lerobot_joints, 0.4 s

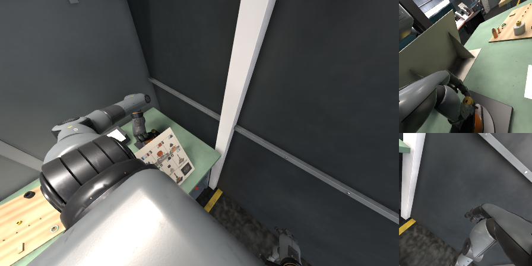R joints -47 17 -27 123 -22 -39 30, 291 -199 834, 1 1 -100, 100 0 1, 96, tips 17 -13 122, 29 106 123, 6 107 125, -18 107 121. L joints -10 67 -1 70 92 -104 -148, 246 614 898, 0 0 -100, 57 82 0, 7, tips 18 -30 123, 25 -62 125, 6 -45 63, -14 -43 56. Torso joints 796. Base. Head 40 52. Camera 108 48 1545, 48 40 -78, 64 -77 0
{"right_j1.pos": -47.1, "right_j2.pos": 16.7, "right_j3.pos": -27.3, "right_j4.pos": 122.7, "right_j5.pos": -21.6, "right_j6.pos": -38.9, "right_j7.pos": 29.5, "right_grip.pos": 100, "right_thumb_x.pos": 16.8, "right_thumb_y.pos": -12.8, "right_thumb_z.pos": 121.9, "right_index_x.pos": 29.1, "right_index_y.pos": 106.0, "right_index_z.pos": 123.5, "right_middle_x.pos": 5.6, "right_middle_y.pos": 107.0, "right_middle_z.pos": 124.6, "right_ring_x.pos": -18.0, "right_ring_y.pos": 106.8, "right_ring_z.pos": 121.1, "left_j1.pos": -10.4, "left_j2.pos": 67.3, "left_j3.pos": -1.1, "left_j4.pos": 69.8, "left_j5.pos": 91.8, "left_j6.pos": -103.8, "left_j7.pos": -147.9, "left_grip.pos": 8, "left_thumb_x.pos": 18.4, "left_thumb_y.pos": -29.7, "left_thumb_z.pos": 123.0, "left_index_x.pos": 24.9, "left_index_y.pos": -62.3, "left_index_z.pos": 124.6, "left_middle_x.pos": 5.6, "left_middle_y.pos": -44.9, "left_middle_z.pos": 63.1, "left_ring_x.pos": -13.6, "left_ring_y.pos": -42.8, "left_ring_z.pos": 56.1, "t1.pos": 796.3, "forward.pos": 0.0, "left.pos": 0.0, "turn_left.pos": 0.0, "pan.pos": 40.0, "tilt.pos": 51.6}

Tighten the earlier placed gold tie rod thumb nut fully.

{"right_j1.pos": -46.9, "right_j2.pos": 16.9, "right_j3.pos": -27.2, "right_j4.pos": 122.5, "right_j5.pos": -21.1, "right_j6.pos": -39.0, "right_j7.pos": 29.5, "right_grip.pos": 100, "right_thumb_x.pos": 16.8, "right_thumb_y.pos": -12.7, "right_thumb_z.pos": 121.9, "right_index_x.pos": 29.1, "right_index_y.pos": 105.9, "right_index_z.pos": 123.5, "right_middle_x.pos": 5.6, "right_middle_y.pos": 107.0, "right_middle_z.pos": 124.6, "right_ring_x.pos": -18.0, "right_ring_y.pos": 106.8, "right_ring_z.pos": 121.1, "left_j1.pos": -10.4, "left_j2.pos": 67.5, "left_j3.pos": -1.6, "left_j4.pos": 70.9, "left_j5.pos": 91.2, "left_j6.pos": -103.7, "left_j7.pos": -148.1, "left_grip.pos": 0, "left_thumb_x.pos": 20.9, "left_thumb_y.pos": -61.0, "left_thumb_z.pos": 109.8, "left_index_x.pos": 22.6, "left_index_y.pos": -32.1, "left_index_z.pos": 109.6, "left_middle_x.pos": 5.6, "left_middle_y.pos": -45.0, "left_middle_z.pos": 63.0, "left_ring_x.pos": -13.4, "left_ring_y.pos": -42.6, "left_ring_z.pos": 56.2, "t1.pos": 796.3, "forward.pos": -0.1, "left.pos": 0.0, "turn_left.pos": 0.1, "pan.pos": 40.0, "tilt.pos": 51.6}
